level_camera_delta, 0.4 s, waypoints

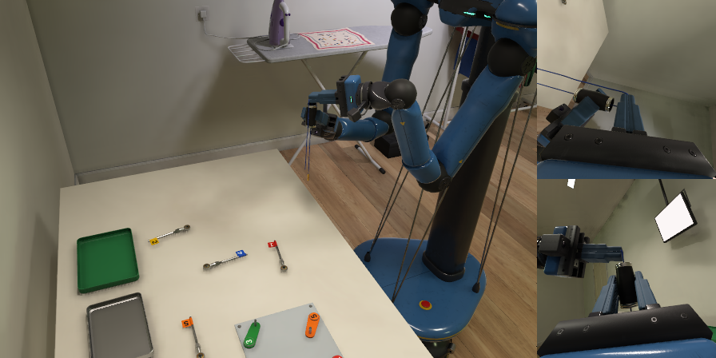R 114 562 1178, -35 -58 -74, -90 0 43, 31. L 118 501 1156, -89 20 42, -19 -98 8, 0. Base. Camera 888, 0 55 84, 100 1 0

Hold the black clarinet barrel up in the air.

R500500500500500500470 L500499500 B500500500
